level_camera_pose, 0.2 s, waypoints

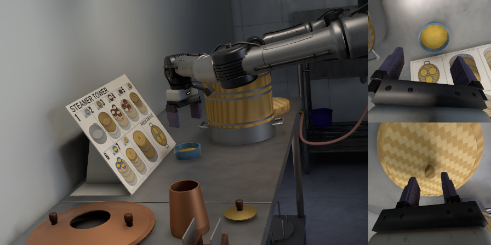R 242 467 2031, 0 100 0, 78 0 -63, 44. L -52 433 1584, 0 100 0, -68 0 -73, 94. Base. Camera 557, -3 27 96, 99 13 0
R561617758500600500578500437044 L487608646500600500432500427094 B500500500

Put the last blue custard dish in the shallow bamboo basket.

L485619644500600500429500430094
